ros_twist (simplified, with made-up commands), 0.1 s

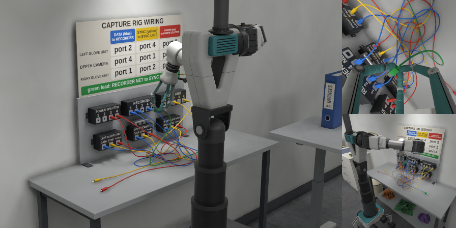R 474 -196 235, 30 9 -95, -51 86 -8, 8, tips 0 -16 199, 3 5 196, -6 7 199. Base. Camera -1193 1428 843, 68 -69 -26, -71 -70 1

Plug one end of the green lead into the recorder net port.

twist: {linear: {x: 0.060, y: -0.159, z: 0.014}, angular: {x: 0.02, y: 0.04, z: -0.59}}
gripper: {position: 0.000}
thumb: {thumb_x: 0.000, thumb_y: 0.000, thumb_z: 0.000}
index: {index_x: 0.000, index_y: 0.000, index_z: 0.000}
middle: {middle_x: 0.000, middle_y: 0.000, middle_z: 0.000}
cmd_vel: {linear: {x: 0.000, y: 0.000}, angular: {z: 0.00}}
